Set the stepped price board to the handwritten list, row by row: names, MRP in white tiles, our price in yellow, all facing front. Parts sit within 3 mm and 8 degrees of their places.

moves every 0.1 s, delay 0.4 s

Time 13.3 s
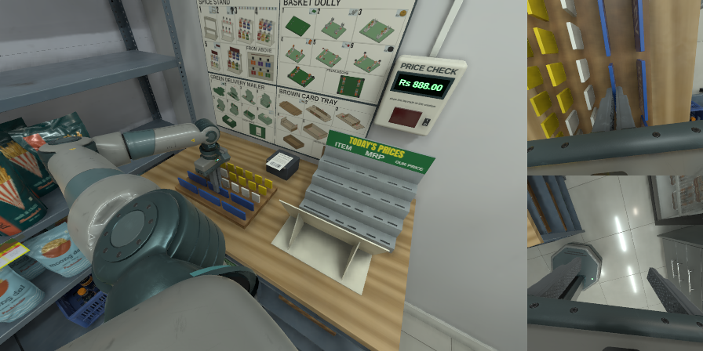C541 R640575205500600500555500417128e604488130 L452650403500600500447500415005e389572348 E557541

L511459499500494500500
L514467500500488500500
L518475500500482500500
L522479500500478500500
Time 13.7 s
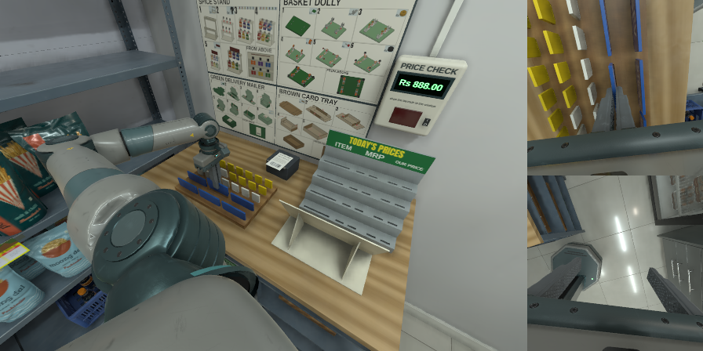C541 R640575205500600500555500417128e604488130 L453642403500600500447500415005e389572348 E557541

L525481500500476500500e515494518
L528483500500475500500e516494519
L532484500500475500500e521492523
L534485500500475500500
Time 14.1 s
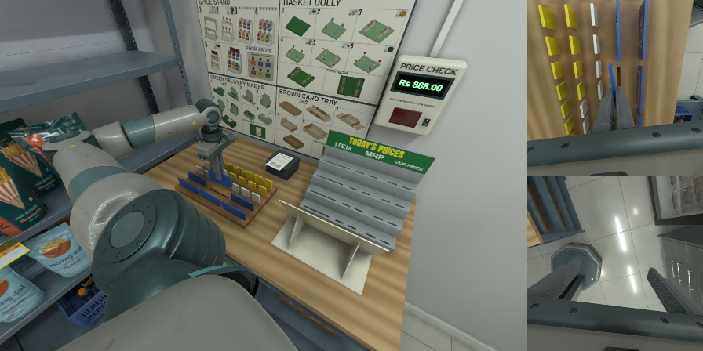C541 R640575205500600500555500417128e604488130 L459633404500600500462500407005e391570352 E557541

L536486500500475500500
L535487500500475499500
L534488501500475499500
L533489501500475499500
